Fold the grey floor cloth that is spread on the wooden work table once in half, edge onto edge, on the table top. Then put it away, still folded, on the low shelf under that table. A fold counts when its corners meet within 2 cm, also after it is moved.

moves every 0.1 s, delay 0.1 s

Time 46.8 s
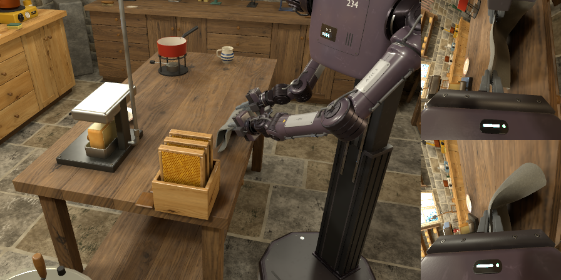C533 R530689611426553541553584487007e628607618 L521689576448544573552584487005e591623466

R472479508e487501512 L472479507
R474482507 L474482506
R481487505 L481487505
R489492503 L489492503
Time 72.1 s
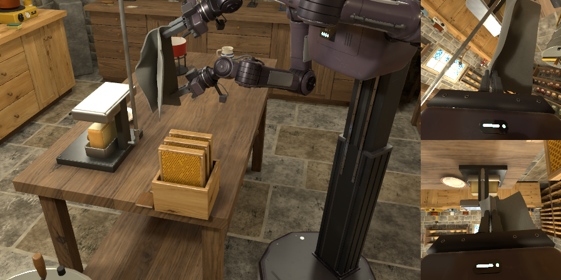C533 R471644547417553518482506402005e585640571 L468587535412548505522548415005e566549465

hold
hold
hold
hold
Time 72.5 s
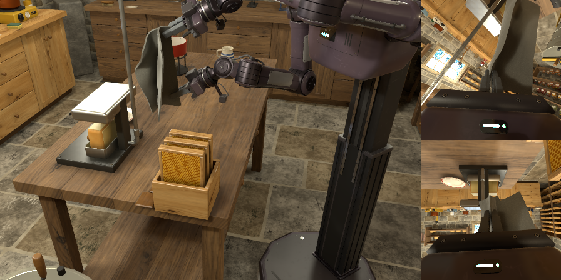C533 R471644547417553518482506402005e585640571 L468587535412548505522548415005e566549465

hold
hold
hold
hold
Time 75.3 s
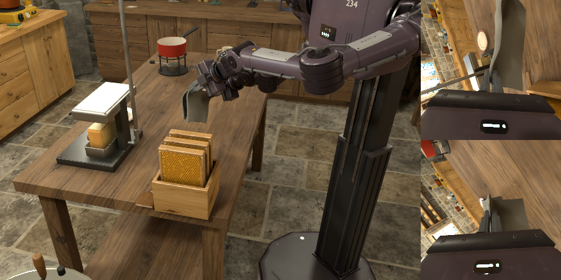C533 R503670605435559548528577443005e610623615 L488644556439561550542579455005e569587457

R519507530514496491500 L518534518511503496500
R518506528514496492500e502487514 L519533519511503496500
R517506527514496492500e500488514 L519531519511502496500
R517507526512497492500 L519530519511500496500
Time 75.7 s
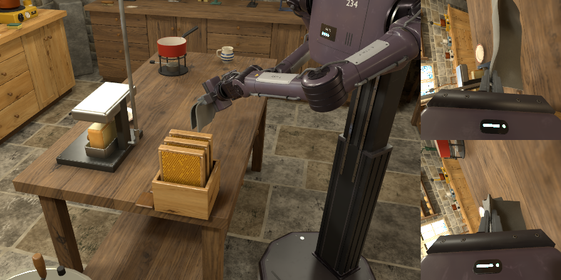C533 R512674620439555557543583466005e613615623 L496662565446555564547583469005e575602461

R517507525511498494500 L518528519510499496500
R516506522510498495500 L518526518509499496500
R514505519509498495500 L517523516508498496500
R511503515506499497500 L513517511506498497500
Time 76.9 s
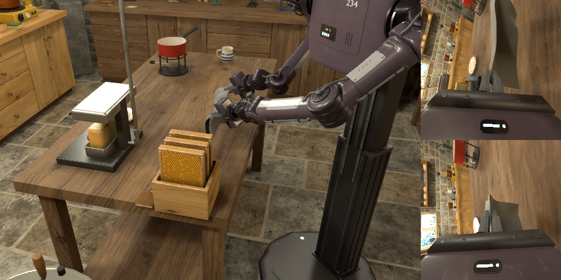C533 R521679634442550565555582486005e615609627 L506679577449546573554583486005e582615470

hold
hold
hold
hold
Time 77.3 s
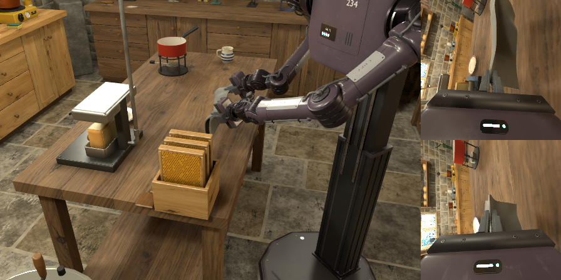C533 R521679634442550565555582486005e615609627 L506679577449546573554583486005e582615470

hold
hold
hold
hold
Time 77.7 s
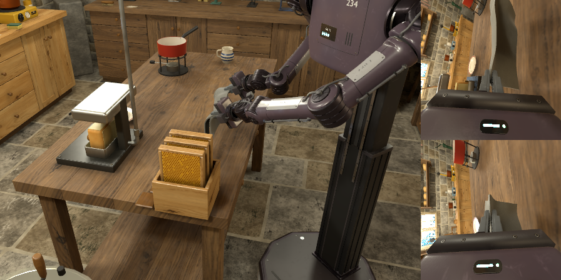C533 R521679634442550565555582486005e615609627 L506679577449546573554583486005e582615470

hold
hold
hold
hold
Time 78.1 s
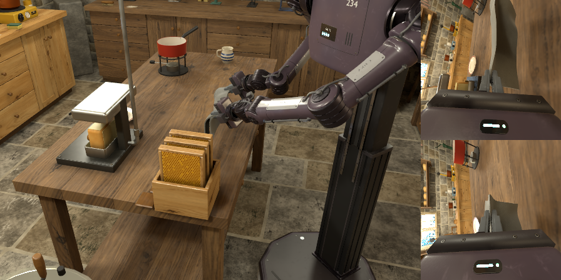C533 R520679634442550565555582486005e615609627 L506679577449546573554583486005e582615470

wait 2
R505502499 L505502498
R510505498 L509505497
R518510496501501500500e513504486 L516510495501499500500
R524515494e517506480 L523515493501499499500
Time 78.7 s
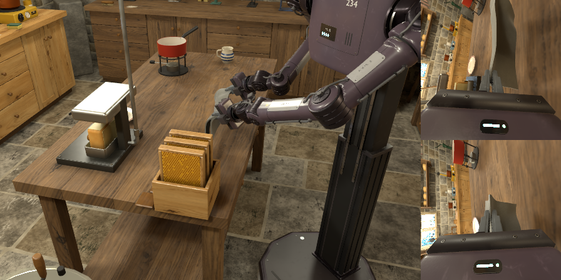C533 R522680634442550565555582486005e616609626 L508680577449546573554583486005e583616469

R527519493e513504485 L527519491
R529522493 L528521492
R529525494 L528525492
R528526494501500499500 L528526493e513510497
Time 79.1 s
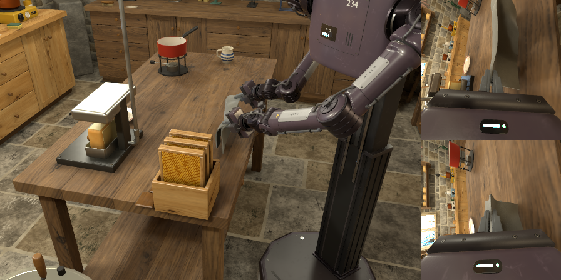C533 R535690630443549565555583486005e623611618 L520690573449546573555582487005e590622465

R528526494 L528526493
R528526493 L528526492500500499500
R527525493 L527525491
R526522494 L526522492
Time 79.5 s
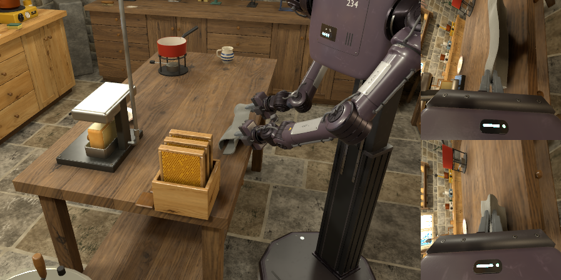C533 R547702627443549566555582486005e625614612 L532701571449546573556582487005e596626464

R525521494 L524521493
R522519495 L521518494
R516513497 L516513495
R510508498 L510508497
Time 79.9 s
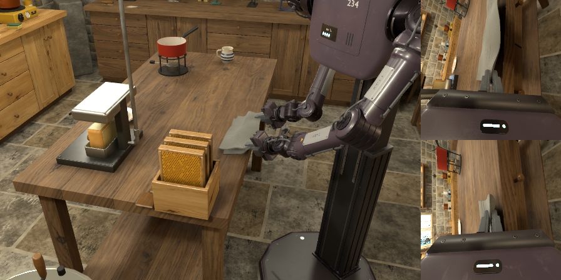C533 R557711625443549566555582486005e626616607 L542710568450546573556582487005e602630465

R505504499 L505504498
hold
hold
hold
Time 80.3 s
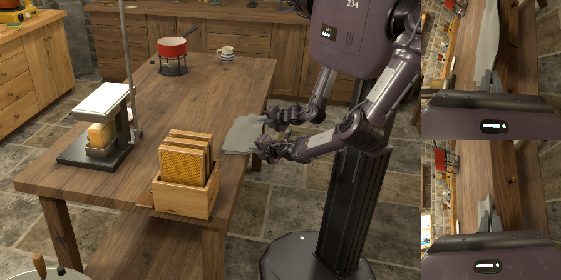C533 R558712624443549566555582486005e626617607 L544712568449546573556582487005e602630465

hold
R499494501500501499500 L499495499499499500500
R496488501 L497489500
R493480502501501499500 L493480501499498500500
R489472503502502499500e506491504 L489472502498497500500e488490490
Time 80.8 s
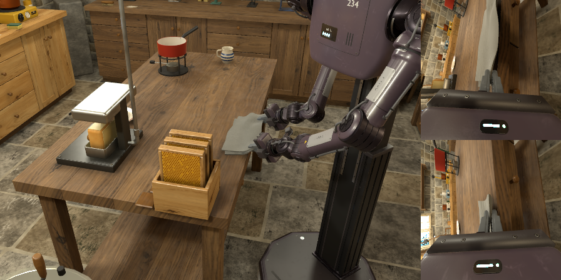C533 R557709624444550566556582485005e627614609 L543709568449547572556582486005e601629463

R483469503502503499500e509492499 L484469503497497500500
R479468504502503498500e506495498 L479469503498498500500
R476469504502502498500e505498494 L476469503498498499500
R474470505502502498500e503502493 L474470504498498499500
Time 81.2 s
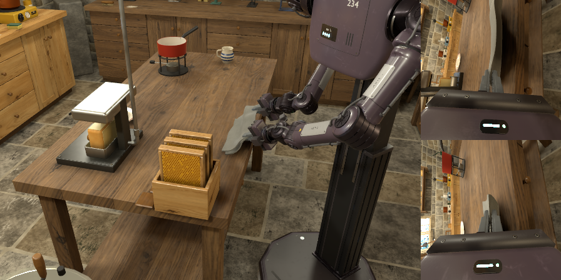C533 R550697626447550569557581485005e630612609 L536697569446549569556581486005e596625460

R471474506e495507498 L471474506498498499500
R469478507501501499500e492511495 L469479506499498499500
R466482509501501499500e491514490 L466482508499499499500
R465486510500501499500e486516494 L465486508
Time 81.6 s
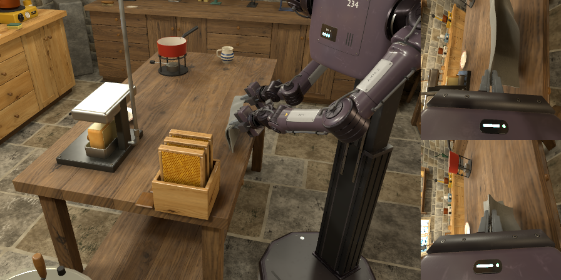C533 R535685629451550571559579485005e628616605 L520685572446552566559580485005e587619464

R466487509500500499500 L466487508500500499500
R469488508 L469489507500499499500
R478491507500500499500 L478491505500499499500
R488495504 L487494503
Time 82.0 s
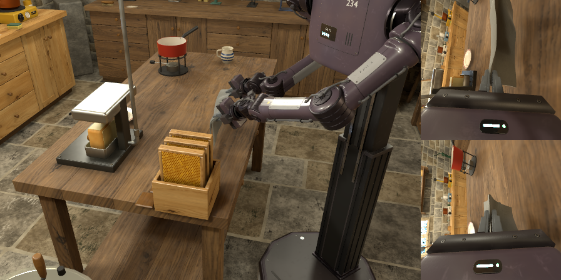C533 R519680632451551571560579484005e620622606 L505680576446553565560579485005e581615472

R495497501
R500498500 L500499498499500500500
hold
hold
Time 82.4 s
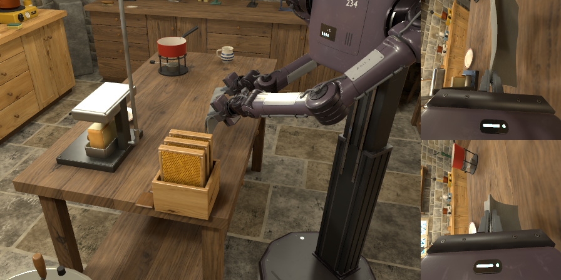C533 R517679633452552571560578484005e619622606 L503679577447554565560578485005e581614473

hold
hold
hold
L502499499
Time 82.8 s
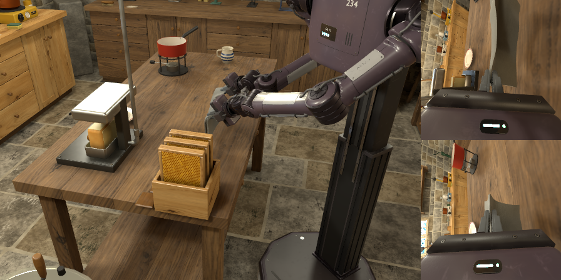C533 R517679633452552571560578484005e619622606 L503679577447554565560578484005e581614473

hold
hold
hold
hold
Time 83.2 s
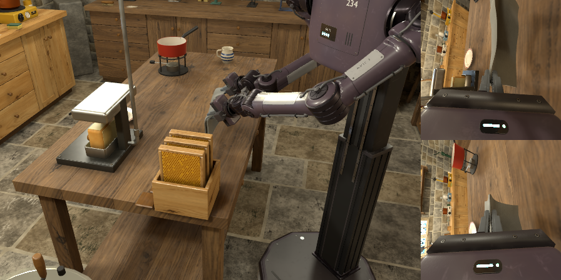C533 R517679633452552571560578484005e619622606 L503679577447554565560578484005e581614473

hold
hold
hold
hold
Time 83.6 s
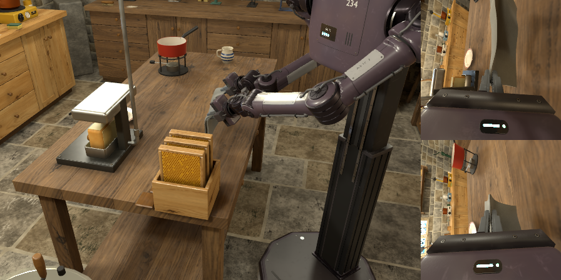C533 R517679633452552571560578484005e619622606 L503679577447554565560578484005e581614473

hold
hold
hold
hold
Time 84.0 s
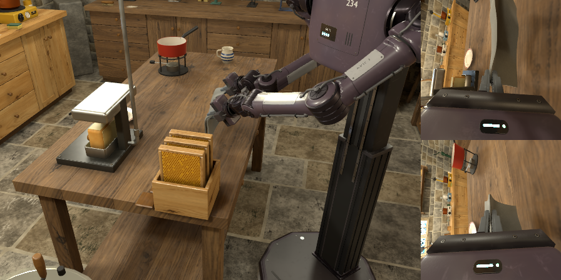C533 R517679633452552571560578484005e619622606 L503679577447554565560578484005e581614473

hold
hold
hold
hold
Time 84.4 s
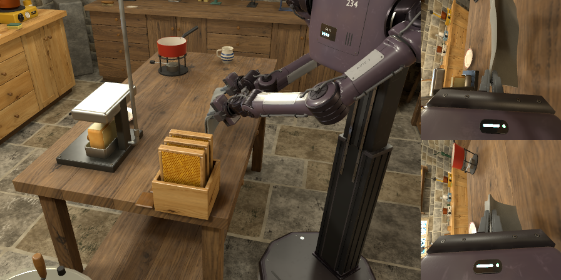C533 R517679633452552571560578484005e619622606 L503679577447554565560578484005e581614473

hold
hold
hold
R503502500 L503502499
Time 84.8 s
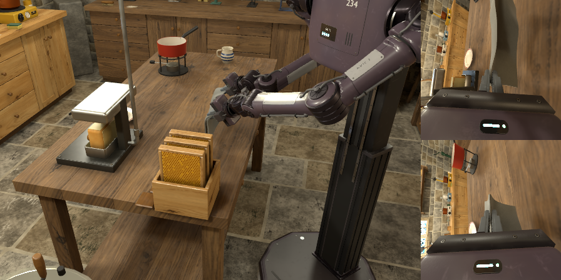C533 R517679633452552571560578484005e619622606 L503679577447554565560578484005e581614473

R505505500 L504505499
R507509499501500499500 L506509498
R509513498 L509512497501500500500
R513514497501500500500 L513513496
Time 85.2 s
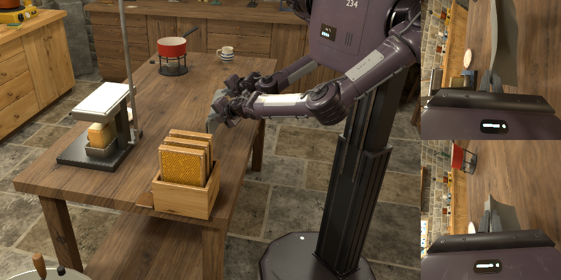C533 R518682633452552571561578484005e620622605 L504682577447554565560578484005e582615473

R517513496 L517513495500500501500
R521511495 L521511494
R523509495501500501500 L523509494500500501500
R524509495 L523509493500500501500
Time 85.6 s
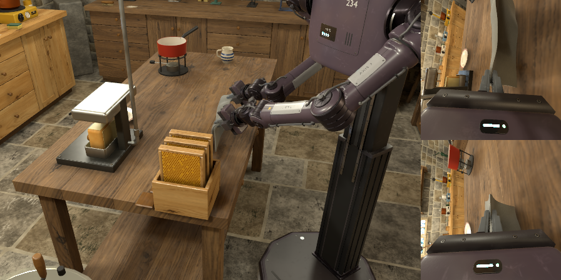C533 R525688631452551571560578485005e623621604 L511688575447553566560579485005e585619471

R524511495500500501500 L523510493501500501500
R523513494500500501500 L523512494501500502500
R523515495501500501500 L523515494
R523516495501500502500 L523517493500499502500
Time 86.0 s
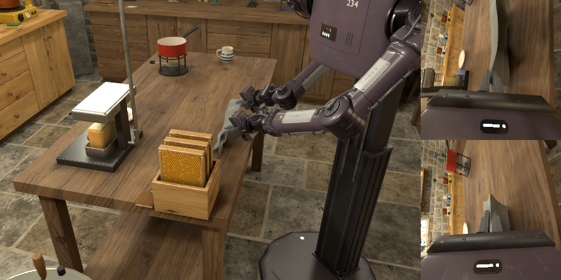C533 R535693629450550571559580485005e627618602 L521693572446551566558580485005e590622466

R523517495 L523517494
R522518495501500501500 L522518494500500501500
R521519495 L521518494500500502500
R521519495 L521519493e509506500
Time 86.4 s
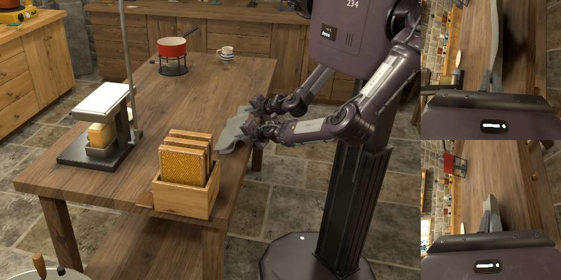C533 R545701626449548571557581486005e629618599 L530701570445550566557581486005e596626465

R521518495 L520518494
R519516495500500501500 L518516495
R517514496 L517514495
R513510497 L513510496
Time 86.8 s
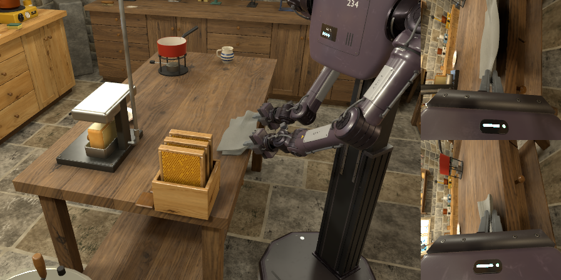C533 R553709624449547571556582486005e630619595 L539709568444550566556582486005e601629465

R508505499 L509506497
R504502500 L504503498
hold
hold
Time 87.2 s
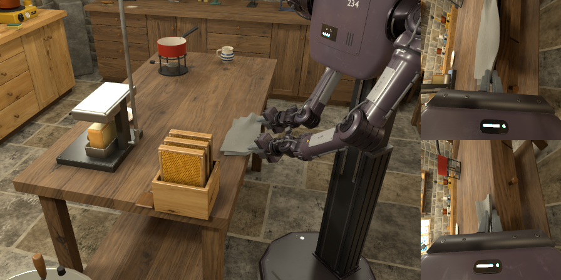C533 R557712623448547571556582486005e630619594 L543712567444550566556582486005e603631465

L501499499
hold
hold
R499495500 L499495499501500500500
R497489500500499500500 L497489499501501500500
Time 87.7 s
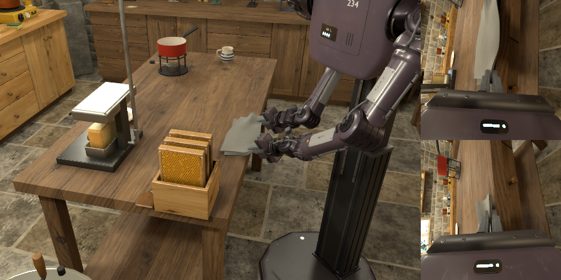C533 R557712623448548571556582486005e630619594 L543712567444550566556582486005e603631465

R494480501499498500500 L493481500502503500500
R490473501498497501500 L490474501503504500500
R486470501498496501500 L486469502502503500500
R483469501498496500500 L483467503502503499500
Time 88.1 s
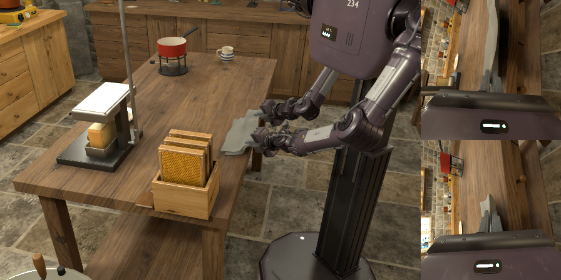C533 R553703623446549568556582486005e633614598 L539703567447548570556582486005e600628461

R480468502498497500500 L481467504502504499500
R478468503498497500500 L479468504502503499500e481484494
R476469504499497500500e498491518 L477469505502502499500
R475470505499498500500 L476470505502502499500
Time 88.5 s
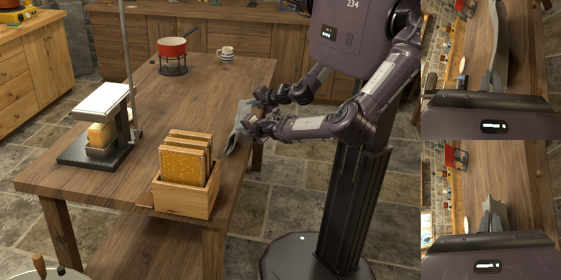C533 R543689624443552564557581485005e635608605 L529689569451547574557581486005e593621457

R476473505499499500500 L476473505501502499500
R478477504499499500500 L478476505500501499500
R484482503500499500500 L484482503500501499500
R490488502500499500500 L491489502
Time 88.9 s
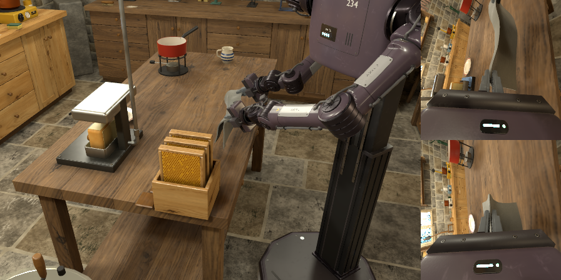C533 R532678626442553562558580485005e633607611 L518678571454547575558580485005e586615458

L496494501
R501498500
hold
hold
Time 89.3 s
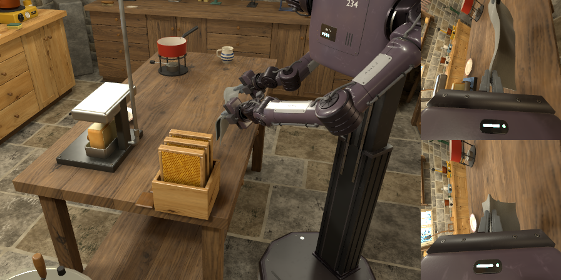C533 R530676627442553561558580485005e632607612 L516676571454547575558580485005e584614459

hold
hold
hold
hold
